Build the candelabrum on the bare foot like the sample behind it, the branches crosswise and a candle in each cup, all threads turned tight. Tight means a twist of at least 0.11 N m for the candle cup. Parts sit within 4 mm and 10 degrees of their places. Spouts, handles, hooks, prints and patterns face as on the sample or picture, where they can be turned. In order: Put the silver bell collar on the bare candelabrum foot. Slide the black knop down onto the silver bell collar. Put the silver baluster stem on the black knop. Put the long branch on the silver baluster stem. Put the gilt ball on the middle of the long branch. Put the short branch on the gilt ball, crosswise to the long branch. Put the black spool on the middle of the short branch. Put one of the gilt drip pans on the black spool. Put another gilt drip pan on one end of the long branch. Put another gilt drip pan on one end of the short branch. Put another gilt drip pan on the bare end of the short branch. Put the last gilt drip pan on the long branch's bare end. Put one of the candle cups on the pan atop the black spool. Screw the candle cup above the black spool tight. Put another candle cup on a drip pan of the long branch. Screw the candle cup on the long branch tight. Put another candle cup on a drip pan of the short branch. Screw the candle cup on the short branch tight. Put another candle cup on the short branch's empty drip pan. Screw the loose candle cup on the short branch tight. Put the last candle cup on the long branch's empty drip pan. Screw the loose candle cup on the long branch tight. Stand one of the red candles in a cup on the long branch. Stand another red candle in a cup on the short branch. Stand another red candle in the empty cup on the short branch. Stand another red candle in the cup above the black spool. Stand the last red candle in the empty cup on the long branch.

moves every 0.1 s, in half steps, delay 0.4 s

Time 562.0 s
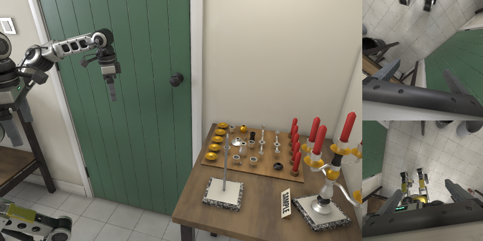C530 R396586390500600500528500404110e372560328 L427604486500600500471500596110e358568497

hold
R500496500 L500498500
R500490500e500490500 L500490500e500490500
R500480500e500478500 L500478500e500476500
R500468500e500466500 L500468500e498466501
R500458500e500460500 L500460500e500460500
R500450500e499456503 L500450500e501458497
R500450500e499456503 L500448500e502458496
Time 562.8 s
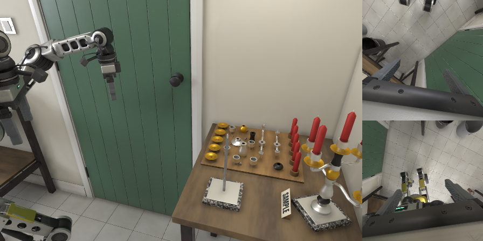C530 R396584390500600500528500404110e372559328 L427602486500600500471500596110e358567497

R500452500e499456503 L500452500e502458496
R500456500e500458500 L500458500e502458499
R500458500e500458500 L500458500e500458500
R500462500e502460499 L500460500e499458503
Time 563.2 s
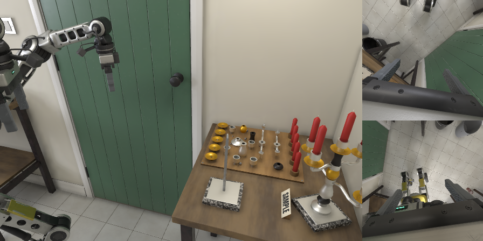C530 R396575390500600501528500404110e372551329 L427593487500600500471500596110e358559497

R500462500e502458499 L500460500e500458500
R500458500e500458500 L500460500e500458500
R500458500e500458500 L500460500e500458500
R500460500e500458500 L500458500e500458500
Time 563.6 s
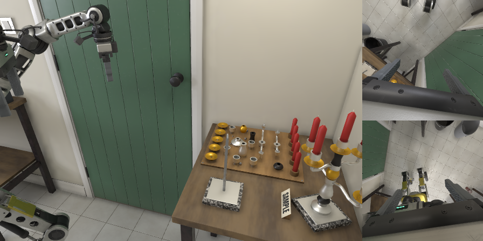C530 R396565390500600501528500404110e372542329 L427583487500600500471500596110e359550496

R500460500e500458500 L500458500e500458500
R500458500e500458500 L500458500e500458500
R500458500e500458500 L500460500e500458500
R500460500e500458500 L500460500e500458500
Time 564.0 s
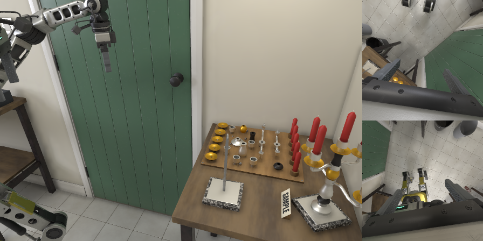C530 R396556390500600500528500404110e372533329 L427574486500600500471500596110e359541496

R500460500e500460500 L500460500e500460500
R500460500e500460500 L500460500e500460500
R500460500e500460500 L500460500e501460502
R500460500e500460500 L500460500e501460502
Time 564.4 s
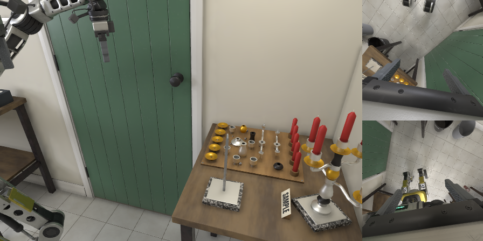C530 R396547390500600501528500404110e372524329 L427565487500600500471500596110e359532496

R500464500e501460497 L500464500e499460503
R500472500e501462494 L500472500e499460506
R500484500e500476496 L500482500e498472504
R500494500
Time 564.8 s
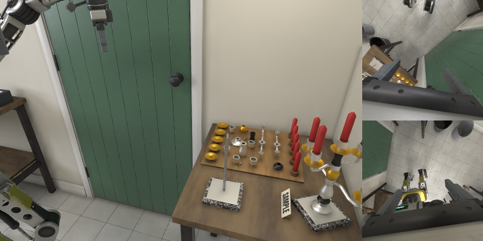C530 R396539390500600500528500404110e372515329 L427556486500600500471500596110e359523497

hold
hold
L500498500
hold
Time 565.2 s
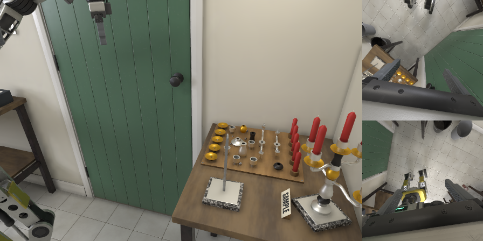C530 R396534390500600500528500404110e372508328 L427551486500600500471500596110e358515497

B501500499
B507500495
B518500487
B531499478
L507504500 B543499470
L506502499 B552498464
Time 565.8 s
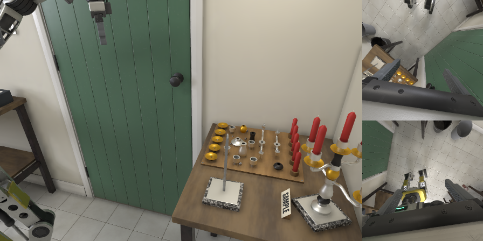C530 R396533390500600500528500404110e372508328 L427551486500600500471500596110e358516497

R502500499 B559498459
B563498456
B565498454
B564497454
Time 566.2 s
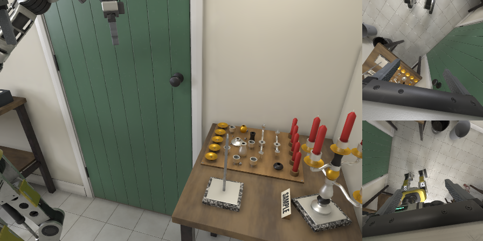C530 R405533388501600500523500403110e378508328 L443551483500600500477500597110e375516498

B560497457
B554498461
B547498467
B537499474
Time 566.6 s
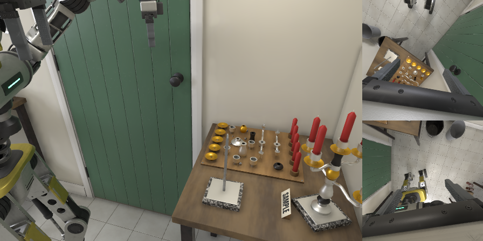C530 R427533382500600500510500400110e392508326 L477551471500600500490500599110e411516495

B525499482
L497498502 B512500491
B506500493
R497498502 B510500484
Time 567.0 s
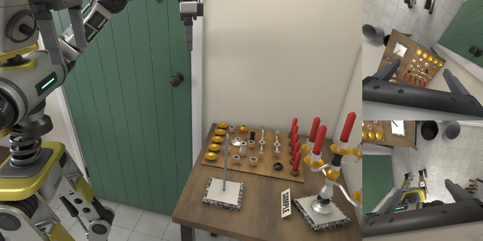C530 R447533375500600500498500400110e404508323 L506551457500600500502500600110e444516488

B521500468
R507502496 L506504494 B532499452
B541498441
B546497433
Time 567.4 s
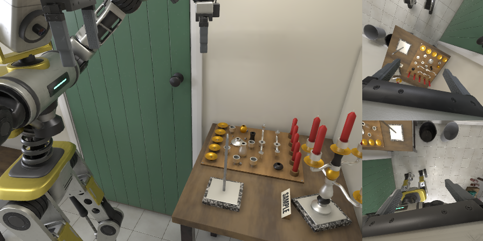C530 R452533371500600500494500400110e408508322 L514551452500600500506500600110e453516485

L501498497 B547497430
B545497432
B542498438
B535498447
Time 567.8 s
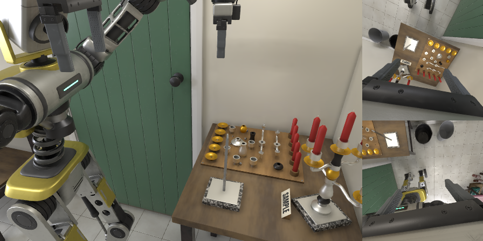C530 R457533362501600500481500402110e407508318 L529551433500600500518500598110e473516474

B526499460
L498498504 B516499476
hold
L499498506
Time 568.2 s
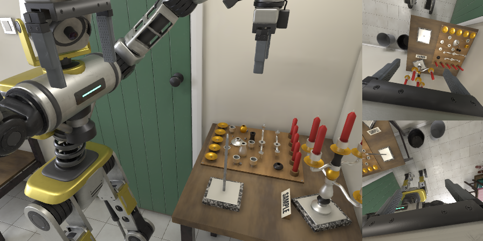C530 R463533345501600500462500408110e405508312 L548551400500600500538500593110e501516452

hold
R501500502
L502502499
hold
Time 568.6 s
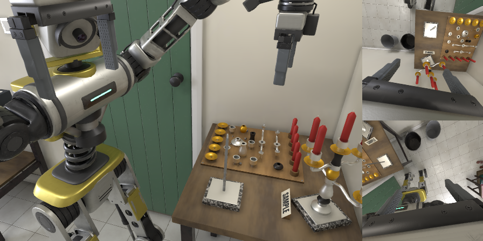C530 R464533337500600500454501411110e404508310 L553551386500600500545500589110e511516441

hold
hold
hold
hold
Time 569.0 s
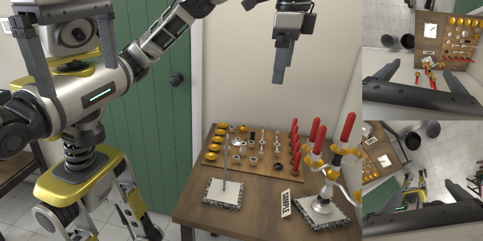C530 R464533338501600500455500411110e404508310 L553551387500600500545500589110e510516442

L502506503499498503500
L509520511497494507500
L515540521496488512500
L521558530494484518500e535534535
L522576540493478523500e544548545
L523590549493474528500e545558554
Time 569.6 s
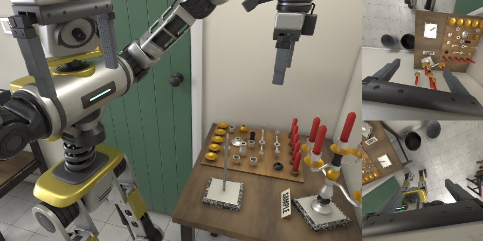C530 R464533338501600500455500411110e404508310 L553552387499600500544501590110e511516442

L520602558493468530500e545568566
L513610567494464532500e540576576
L507616576495460534500e532582582
L498616581498458534500e519584587
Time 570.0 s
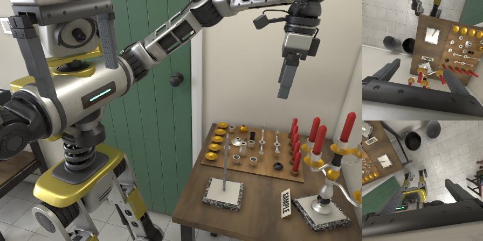C530 R464533338501600500454500411110e404508310 L558566394485599494530510595110e518523449

L489612585499458533500e506582590
L481606587501458532500e495576588
L475596586504458530500e485568582
L472584581507460526500e476562579
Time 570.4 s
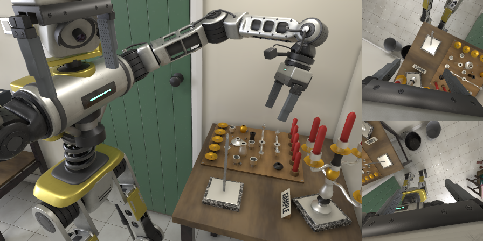C530 R464533338501600500454500411110e404508310 L560590409464592483500518598110e526539465

L471572574506464522500e470552573
L470558566506468517500e470536561
L473544555507474515500e472528550
L479532541505482511500
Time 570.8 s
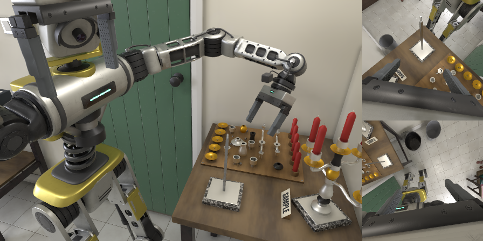C530 R464533338501600500455500411110e404508310 L556612428451582471465512593110e526555484

L486520527502488508500
L494510513
L499502503501498502500
L500500500
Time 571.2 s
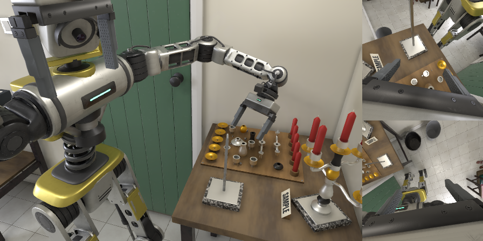C530 R464533338501600500455500411110e404508310 L550624441448577463444502583110e519564497

hold
L500500500
L500504507500494500500
L501514521500480500500
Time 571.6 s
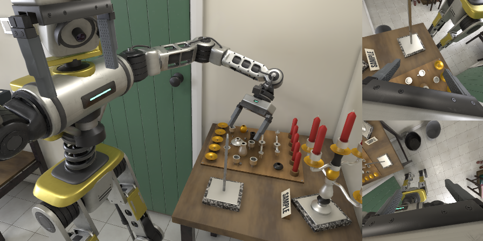C530 R464533338501600500454500411110e404507310 L549626444448576462441500581110e517566500

L503526538500460500500
L505536553498442501500
L506542560498430501500
L506544560498426501500
L508544559498426501480
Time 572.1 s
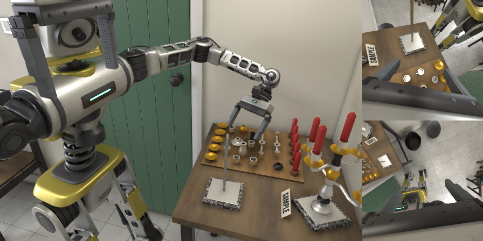C530 R464533338501600500454500411110e404507310 L549628447452576457433500574110e515566503

L511546559498424501500
L513546563499424498476
L514546564499426498500
L513544560500436500500e456498520
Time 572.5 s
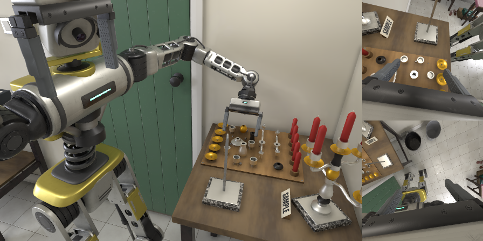C530 R464533338501600500455500411110e404507310 L550637459479575438405500531107e501568516

Re501502502 L515536547500452500500e471504511
L514526534499466498500
L512516523499478498500
L506510513500490500500
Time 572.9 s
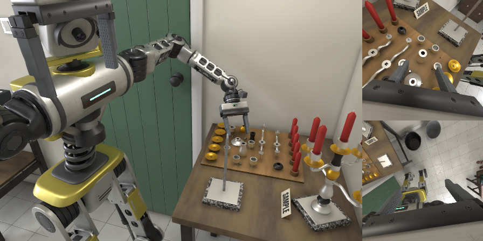C530 R464533338501600500454500411110e404507310 L553647472515575435403500477068e487567524

L503504505
hold
L500500500502500499500
hold
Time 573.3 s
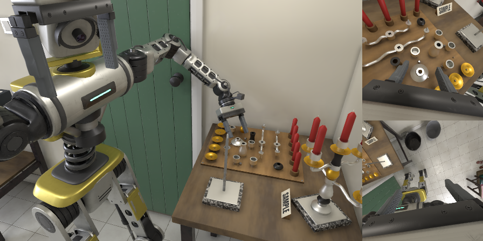C530 R464533338501600500455500411110e404508310 L555652479530574440411500455068e483567526

hold
L499514498
L499528498
L502536499
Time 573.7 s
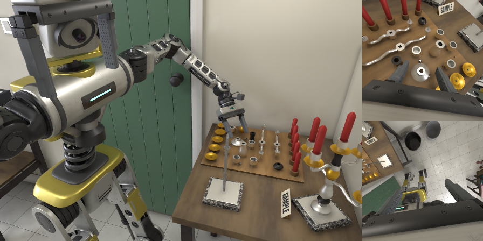C530 R464533338501600500454500411110e404508310 L555652480530575441411500455068e483567526

L502534499
L500528500
L500520500
L500510500
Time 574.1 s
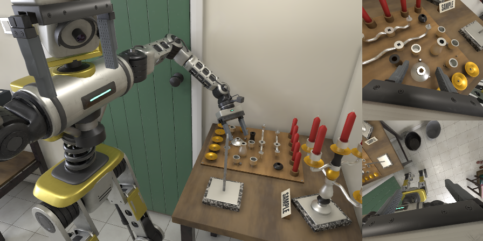C530 R464533338501600500454500411110e404508310 L555656479530575441411500455068e485568525

L500504500
hold
L500500500500500500481
hold
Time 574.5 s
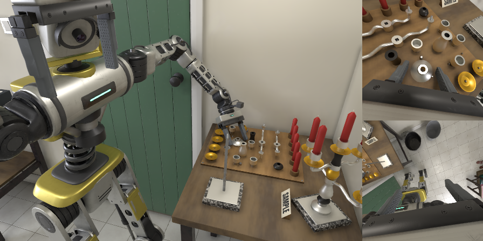C530 R464533338501600500454500411110e404508310 L555661479530575441411500455068e489569523

hold
hold
hold
L500500500500500500493
L500500500500500500504
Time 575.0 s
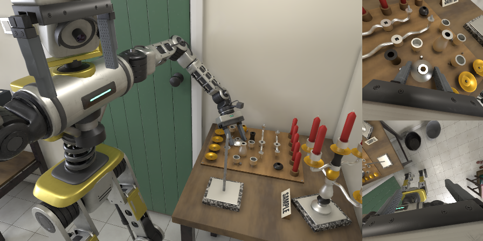C530 R464533338501600500454500411110e404508310 L555662479530575441411500455055e490569523

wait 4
L499478498
L498452492498502501500
L492426472498514501500
L484408451500528500500
L479402431500542500500
L475406417500556500500
L474412408500564500500
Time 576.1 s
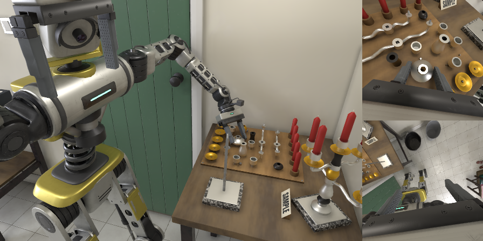C530 R464533338501600500455500411110e404508310 L555657479530574440411500455055e486568525

L473416404500568500500
L472420402498570501500
L471422400498570501500
L474424401498570501500
